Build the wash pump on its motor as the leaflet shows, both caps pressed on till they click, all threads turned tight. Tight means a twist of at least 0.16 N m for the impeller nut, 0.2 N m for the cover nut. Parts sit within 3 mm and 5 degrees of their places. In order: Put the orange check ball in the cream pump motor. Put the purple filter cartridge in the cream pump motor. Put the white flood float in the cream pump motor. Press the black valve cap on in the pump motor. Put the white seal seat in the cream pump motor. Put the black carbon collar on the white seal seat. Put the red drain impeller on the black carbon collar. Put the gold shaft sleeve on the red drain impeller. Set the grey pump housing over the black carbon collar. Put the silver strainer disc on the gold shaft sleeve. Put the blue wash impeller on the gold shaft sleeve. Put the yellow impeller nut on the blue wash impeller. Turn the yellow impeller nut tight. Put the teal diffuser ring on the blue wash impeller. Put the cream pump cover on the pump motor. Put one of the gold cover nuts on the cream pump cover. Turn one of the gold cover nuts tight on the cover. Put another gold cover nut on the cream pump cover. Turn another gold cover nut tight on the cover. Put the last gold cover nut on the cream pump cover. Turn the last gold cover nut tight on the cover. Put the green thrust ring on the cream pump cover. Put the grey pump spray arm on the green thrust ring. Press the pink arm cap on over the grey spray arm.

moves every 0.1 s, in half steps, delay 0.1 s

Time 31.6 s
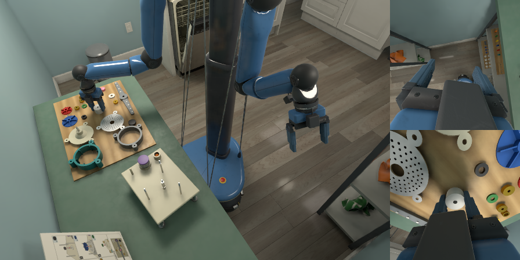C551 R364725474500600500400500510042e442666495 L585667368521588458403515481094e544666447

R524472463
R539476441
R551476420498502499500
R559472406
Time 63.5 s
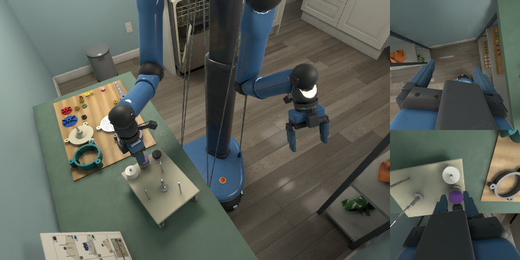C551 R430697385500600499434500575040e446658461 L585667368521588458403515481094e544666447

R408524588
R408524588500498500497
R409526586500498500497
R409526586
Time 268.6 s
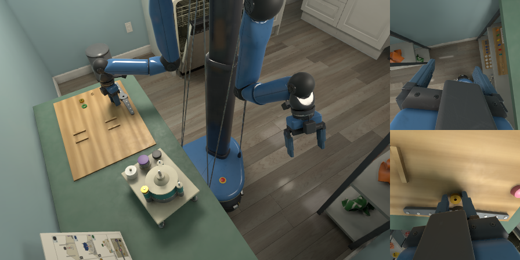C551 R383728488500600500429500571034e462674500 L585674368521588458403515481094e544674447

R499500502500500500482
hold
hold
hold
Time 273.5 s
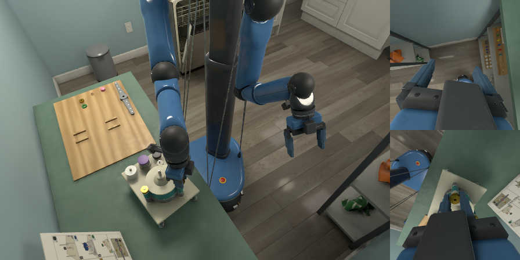C551 R479686348499600500473500404025e466636426 L585674368521588458403515481094e544674447

R494506504
R492508503
R492506503
R492506503501500498500
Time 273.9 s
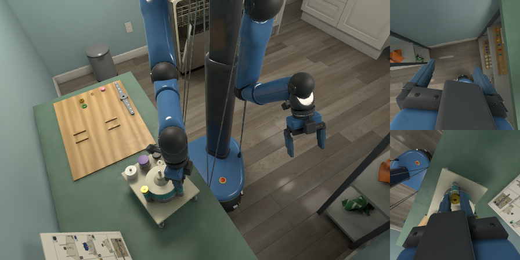C551 R478687348499600500473500404025e466638427 L585674368521588458403515481094e544674447

R494506504
hold
hold
R500502500
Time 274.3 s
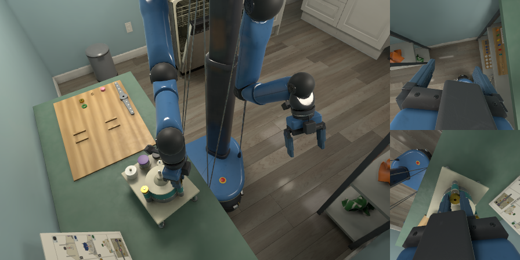C551 R477688349500600500473500404025e465638427 L585674368521588458403515481094e544674447

R500506500
R500508500
R500508500
R500508500
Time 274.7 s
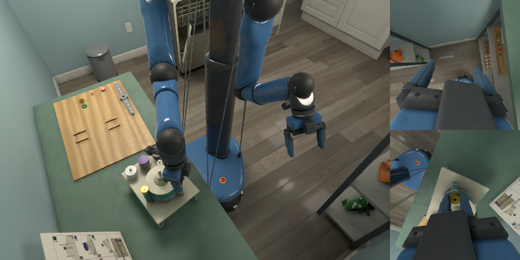C551 R477690348500600500473500404025e465638427 L585674368521588458403515481094e544674447

R499508502
R499508502
R500508500
hold
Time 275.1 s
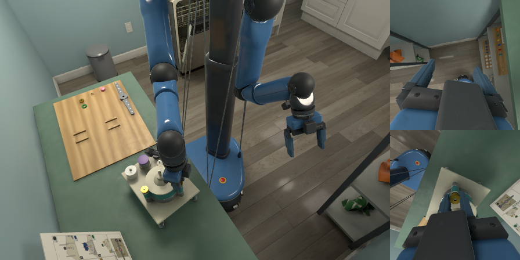C551 R477692349500600500473500404025e465638427 L585674368521588458403515481094e544674447

R500504500
hold
hold
R500504500500544500500
R500504500500588500500
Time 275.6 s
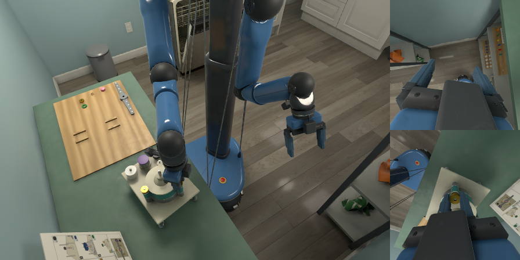C551 R477692349500600500461500408025e465638427 L585674368521588458403515481094e544674447

R500504500500604500500
R500504500500606500500
R500504500500606500500
R500504500500604500500
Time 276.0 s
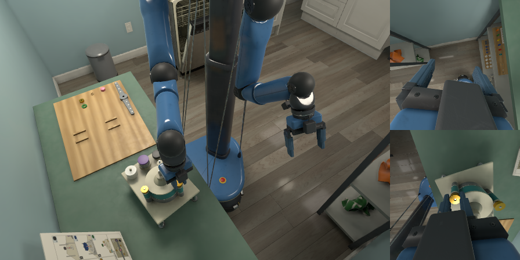C551 R477692349500600500407500463025e465639428 L585674368521588458403515481094e544674447

R500504500500604500500
R500504500500606500500
R500504500500606500500
R500504500500606500500
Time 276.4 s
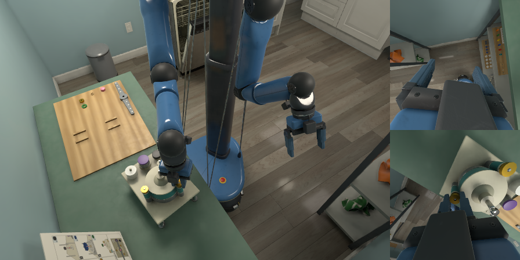C551 R477692349500600500413500549025e465639428 L585674368521588458403515481094e544674447

R498504499500604500500
R498504499500604500500
R498504499500606500500
R498504499500606500500
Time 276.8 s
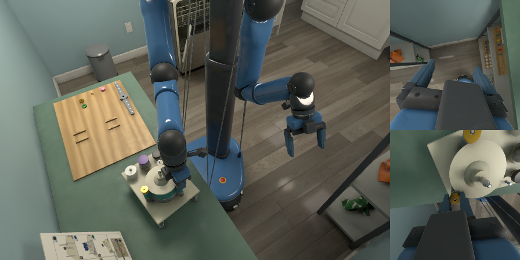C551 R477692349500600500464500593025e465639427 L585674368521588458403515481094e544674447

R497504501500606500500
R497504501500606500500
R497504501500606500500
R497504501500606500510
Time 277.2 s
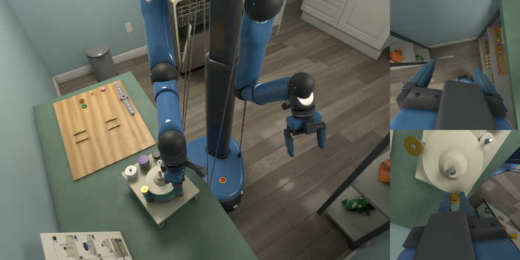C551 R477692348500600500542500591025e465639427 L585674368521588458403515481094e544674447

R497504501500604500507
R497504501501598498500
R499504502502562501500
R499502502502522501500
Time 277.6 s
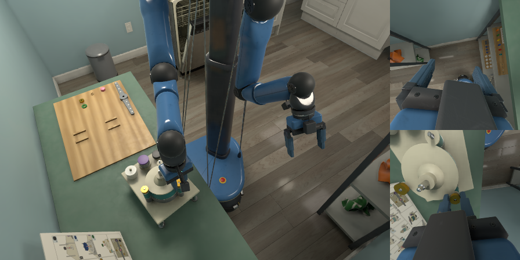C551 R477692348500600500589500545032e465639427 L585674368521588458403515481094e544674447

hold
hold
hold
hold
R499500502500452500500
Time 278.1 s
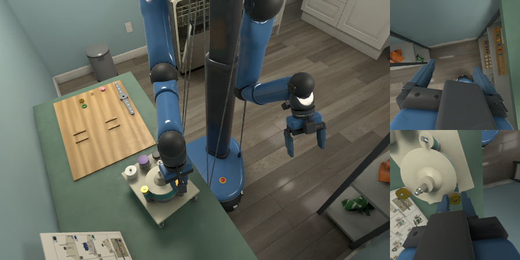C551 R477692349500600500587500550032e465638427 L585674368521588458403515481094e544674447

R500500500500404500500
R500500500500388500500
R500500500500386500500
R500500500500386500500
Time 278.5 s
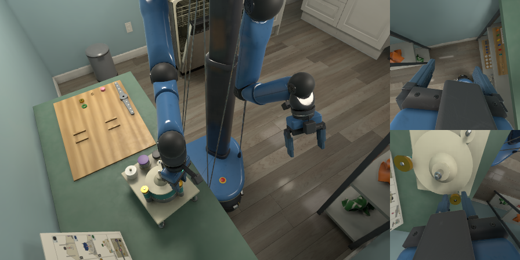C551 R477692348500600500530500595032e465638427 L585674368521588458403515481094e544674447

R500498500500386500500
R500498500500386500500
R499500502500386500500
R499500502500388500500
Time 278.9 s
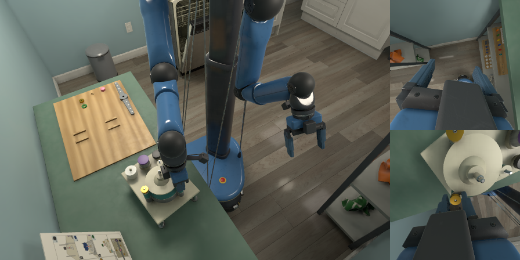C551 R477692349500600500438500578032e465639427 L585674368521588458403515481094e544674447

R500500500500388500500
R500498500500386500500
R500498500500386500500
R500500500500386500500
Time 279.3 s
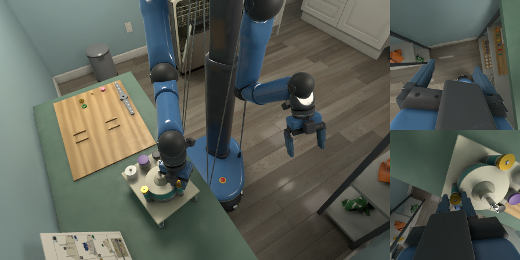C551 R477692349500600500400500503032e465639428 L585674368521588458403515481094e544674447

R500500500500386500500
R500500500500386500500
R500500500500386500500
R500498500500388500500
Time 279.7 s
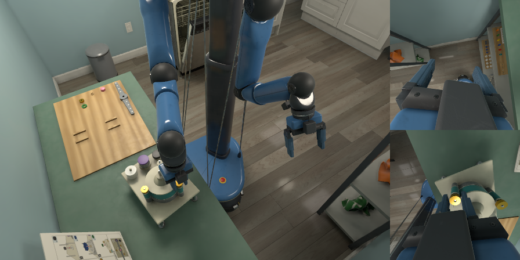C551 R477692348500600500426500433032e465639427 L585674368521588458403515481094e544674447

R500498500500388500500
R499500502500386500500
R499500502500386500500
R502500501499386502500
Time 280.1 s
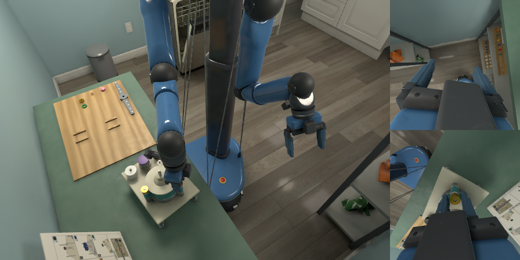C551 R477692349500600500502500400032e465639427 L585674368521588458403515481094e544674447

R502500501499386502500
R500500500500386500500
R500498500500386500480
R500498500500388500500
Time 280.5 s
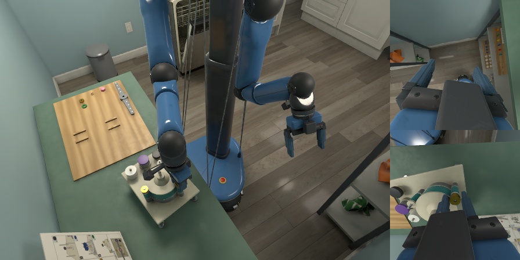C551 R477692348500600500578500438032e465638427 L585674368521588458403515481094e544674447

R499500502500404500500
R500500500500482500500
R500500500500568500500
R500500500500606500500
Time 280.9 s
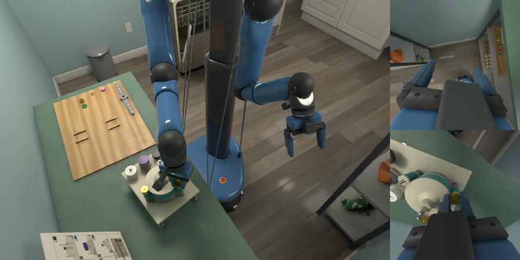C551 R477692349500600500581500441025e465639427 L585674368521588458403515481094e544674447

R500500500500614500500
R500500500500614500500
R500500500500614500500
R500500500500614500500
